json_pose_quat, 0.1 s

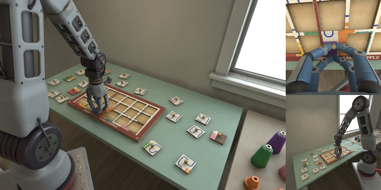R 565 -228 38, 1 5 -100, -85 -53 -4, 6, tips 18 -9 146, 18 13 146, -18 5 146, -18 -5 146. Base. Camera -123 -160 604, 74 -32 -59, -39 -92 1
{"arm": {"position": [0.565, -0.228, 0.038], "rotation": [0.025, -0.875, 0.483, 0.006], "gripper": 0.006, "thumb": [0.018, -0.009, 0.146], "index": [0.018, 0.013, 0.146], "middle": [-0.018, 0.005, 0.146], "ring": [-0.018, -0.005, 0.146]}, "base": [0.000, 0.000, 0.000]}

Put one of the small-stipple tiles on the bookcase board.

{"arm": {"position": [0.566, -0.227, 0.035], "rotation": [0.004, -0.875, 0.483, 0.000], "gripper": 0.000, "thumb": [0.018, 0.004, 0.140], "index": [0.018, -0.006, 0.138], "middle": [-0.018, -0.011, 0.137], "ring": [-0.018, 0.011, 0.137]}}
